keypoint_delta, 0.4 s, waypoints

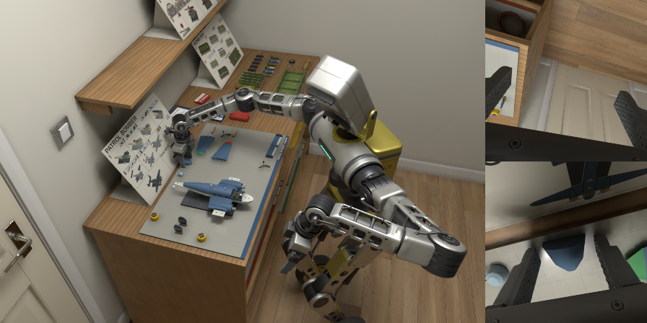R -291 1206 1344, 0 100 0, 34 0 94, 58. L 96 957 671, -33 94 8, -22 0 -97, 110. Base. Camera 1228, -2 67 74, 100 3 0

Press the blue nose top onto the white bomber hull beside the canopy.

R500499500512501535487501465 L500500500500500499500500499 B500500500
